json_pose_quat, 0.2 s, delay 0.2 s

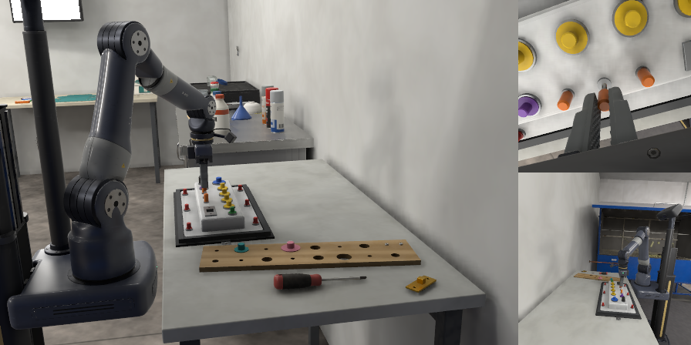R 322 316 98, -1 -1 -100, -2 -100 1, 12. Base. Camera 237 -1196 531, 16 95 -26, 99 -17 -3
{"arm": {"position": [0.322, 0.316, 0.098], "rotation": [0.003, 1.000, -0.008, -0.006], "gripper": 0.012}, "base": [0.000, 0.000, 0.000]}

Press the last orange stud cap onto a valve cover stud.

{"arm": {"position": [0.322, 0.316, 0.072], "rotation": [0.002, 1.000, -0.008, -0.006], "gripper": 0.000}}
